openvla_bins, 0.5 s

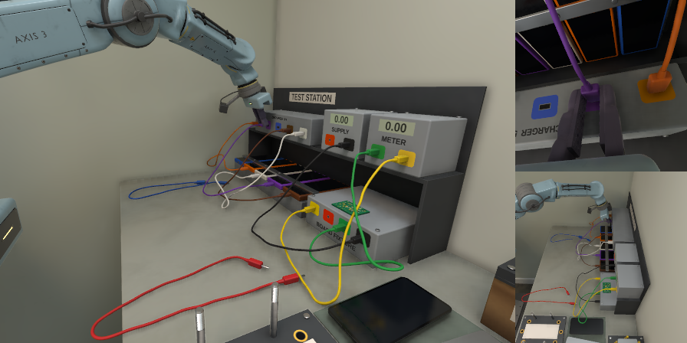R 12 -154 824, 35 83 43, -44 -26 86, 15. Base. Camera 275, 2 -96 -28

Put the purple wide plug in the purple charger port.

133 128 129 128 128 128 1 128 128 128
